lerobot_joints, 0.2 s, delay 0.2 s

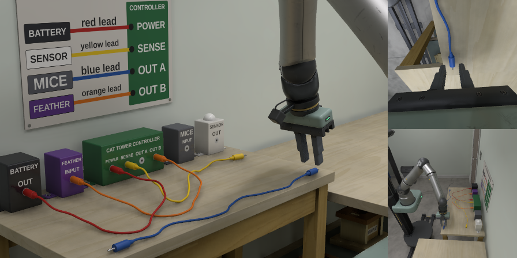R joints -6 40 -42 110 19 32 47, 476 -281 42, -1 -29 -96, 100 0 -1, 26. Torso joints 468. Base. Camera -251 847 419, 68 -70 -23, -72 -70 0
{"j1.pos": -5.9, "j2.pos": 40.3, "j3.pos": -41.6, "j4.pos": 109.5, "j5.pos": 19.4, "j6.pos": 31.8, "j7.pos": 47.4, "grip.pos": 24, "t1.pos": 468.3, "forward.pos": 0.0, "left.pos": 0.0, "turn_left.pos": 0.0}

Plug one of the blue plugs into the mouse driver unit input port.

{"j1.pos": -4.4, "j2.pos": 42.6, "j3.pos": -39.6, "j4.pos": 109.8, "j5.pos": 20.9, "j6.pos": 29.1, "j7.pos": 46.9, "grip.pos": 24, "t1.pos": 468.4, "forward.pos": 0.0, "left.pos": -0.1, "turn_left.pos": 0.0}
